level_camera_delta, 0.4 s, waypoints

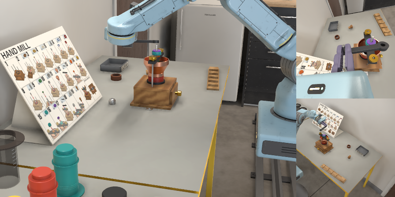R -52 301 1430, 12 29 95, 99 -2 -12, 6. Base. Camera 1312, 1 35 94, 100 -2 0

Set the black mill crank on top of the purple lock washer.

R506494529522484499494 B500500500
